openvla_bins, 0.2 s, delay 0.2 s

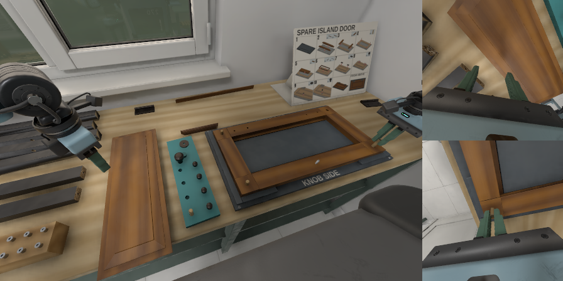R 536 -2 503, 1 66 75, -30 -71 63, 9. L -302 53 420, 0 66 75, 83 42 -37, 60. Base. Head -17 49. Camera 441, 0 -66 -75

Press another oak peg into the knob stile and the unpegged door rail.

128 132 132 128 128 128 0 128 128 128 128 128 128 138 128 128 128 128 128
